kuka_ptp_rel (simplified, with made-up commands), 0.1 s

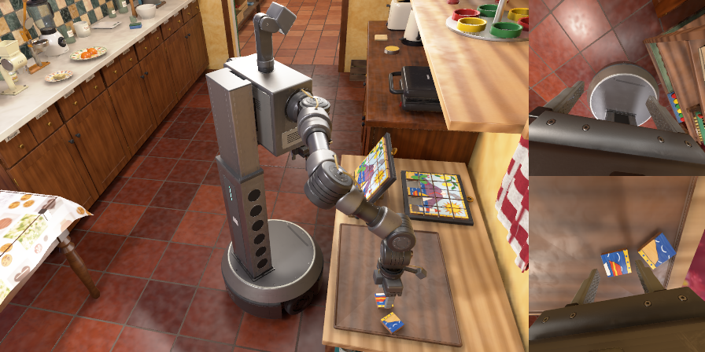R joints 86 127 -120 87 -56 5 -97, -22 -737 770, 0 0 -100, -54 -84 -1, 63. L joints -10 5 -31 116 -2 -105 33, 294 116 643, 0 0 -100, 0 -100 0, 110. Torso joints 695. Base. Camera -652 -1136 1826, 39 68 -63, 83 -55 -7

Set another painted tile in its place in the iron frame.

R: PTP_REL {A1 0.21, A2 -0.09, A3 -0.33, A4 -0.23, A5 0.16, A6 0.01, A7 -0.10}
